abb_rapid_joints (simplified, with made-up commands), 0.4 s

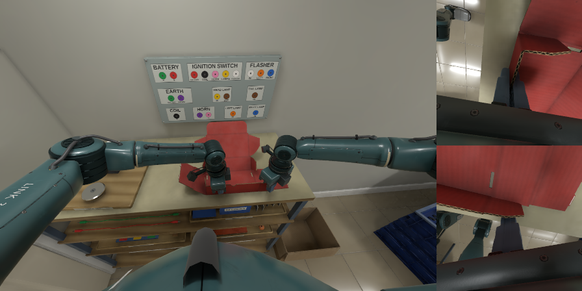R joints 83 51 -106 107 79 -71 31, 420 -229 48, -1 0 -100, 45 -89 0, 0. L joints 77 10 -102 84 79 -69 -13, 436 -38 34, 1 -11 -99, 100 0 1, 3. Torso joints 478. Base. Camera 112 -6 553, 75 -6 -66, -7 -100 0
T_ROB_R: MoveAbsJ [82.6,51.0,-106.4,106.8,78.8,-70.7,31.3], v10, fine, tool0;
T_ROB_R: g_MoveTo 0.0;
T_ROB_L: MoveAbsJ [77.1,9.8,-101.5,84.0,79.3,-68.8,-13.2], v10, fine, tool0;
T_ROB_L: g_MoveTo 2.6;
Set_torso [477.7];
Set_base [0.0,0.0,0.0];

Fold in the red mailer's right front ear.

T_ROB_R: MoveAbsJ [83.9,46.1,-107.0,98.3,82.3,-70.0,10.4], v100, fine, tool0;
T_ROB_L: MoveAbsJ [76.9,9.7,-101.5,83.6,79.5,-68.7,-13.7], v10, fine, tool0;
T_ROB_L: g_MoveTo 0.0;
